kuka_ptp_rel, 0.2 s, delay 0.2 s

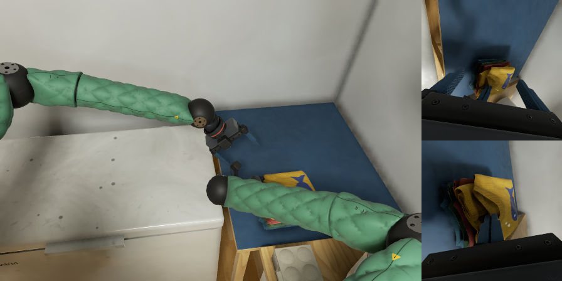R joints 94 30 -124 108 -144 96 -132, 818 -194 91, 63 -58 -52, 32 -42 85, 2. L joints 89 30 -103 93 -87 36 93, 878 -56 161, 25 -61 -75, 46 -61 65, 110. Torso joints 754. Camera 207 -266 945, 62 30 -73, 46 -89 3

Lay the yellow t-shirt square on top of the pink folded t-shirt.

R: PTP_REL {A1 0.23, A2 -0.04, A3 0.13, A4 0.31, A5 0.25, A6 0.30, A7 -0.01}
R: GRIP(0.0)
